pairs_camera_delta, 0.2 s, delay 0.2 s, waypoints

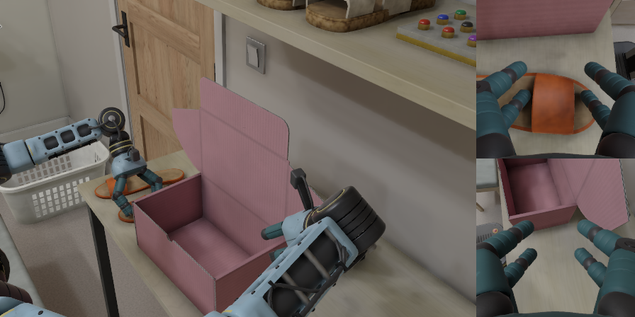R 88 127 864, -21 22 95, 92 -29 27, 45, tips 19 -30 131, 19 31 131, -19 31 131, -19 -31 131. L -235 114 1321, 37 93 -7, -83 29 -47, 61, tips 19 38 131, 19 -38 131, -19 -38 131, -19 38 131. Base. Camera 1741, 0 -85 -53

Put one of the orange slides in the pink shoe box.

R: position x=+19 y=+7 z=-3 rotation rx=+2.3 ry=+7.6 rz=+12.0 grip=+1 thumb thumb_x=+0 thumb_y=+0 thumb_z=+0 index index_x=+0 index_y=+0 index_z=-1 middle middle_x=+0 middle_y=+0 middle_z=-1 ring ring_x=+0 ring_y=+0 ring_z=-1 | L: position x=+0 y=+0 z=+0 rotation rx=-0.3 ry=-0.1 rz=-0.1 grip=+1 thumb thumb_x=+0 thumb_y=+0 thumb_z=+0 index index_x=+0 index_y=+0 index_z=+0 middle middle_x=+0 middle_y=+0 middle_z=+0 ring ring_x=+0 ring_y=+0 ring_z=+0 | base forward=+0 left=+0 turn_left=+0.0
